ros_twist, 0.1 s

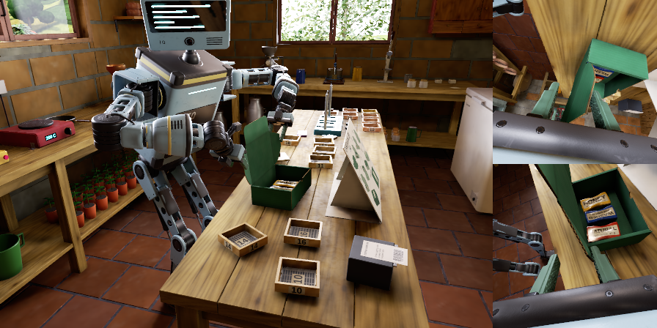R 461 -166 941, -10 69 -72, 99 15 1, 50. L 404 180 941, 13 -69 -72, 98 18 1, 50. Base. Camera 1175 -1102 1406, -55 75 -37, 81 58 -2

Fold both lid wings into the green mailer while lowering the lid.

right_twist: {linear: {x: 0.013, y: 0.115, z: -0.004}, angular: {x: 0.41, y: 0.03, z: 0.00}}
right_gripper: {position: 0.050}
left_twist: {linear: {x: 0.047, y: -0.105, z: -0.005}, angular: {x: -0.39, y: -0.07, z: -0.02}}
left_gripper: {position: 0.050}
cmd_vel: {linear: {x: 0.000, y: 0.000}, angular: {z: 0.00}}
